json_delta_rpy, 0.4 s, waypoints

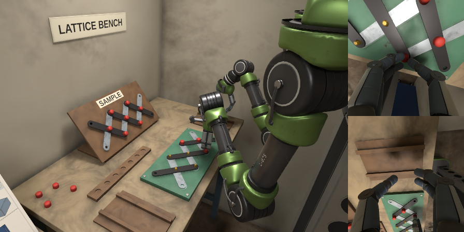R 374 -376 95, -1 0 -100, -100 -1 1, 35, tips 0 -26 145, 12 25 146, -12 26 147. L 346 -94 44, -1 4 -100, 20 -98 -4, 6, tips 0 12 145, 12 -11 147, -12 -12 146. Base. Camera 119 702 613, 39 -79 -47, -88 -46 5

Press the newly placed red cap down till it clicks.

{"right": {"position": {"x": 0.0, "y": 0.1, "z": 0.1}, "grip": 0.28, "thumb": {"thumb_x": 0.0, "thumb_y": 0.5, "thumb_z": 0.1}, "index": {"index_x": 0.0, "index_y": -0.7, "index_z": 0.2}, "middle": {"middle_x": 0.0, "middle_y": -0.1, "middle_z": 0.0}}, "left": {"position": {"x": 0.3, "y": -0.1, "z": -9.0}, "grip": 0.00, "thumb": {"thumb_x": 0.0, "thumb_y": -26.8, "thumb_z": -14.9}, "index": {"index_x": 0.0, "index_y": 21.8, "index_z": -10.5}, "middle": {"middle_x": 0.0, "middle_y": 20.9, "middle_z": -9.7}}}
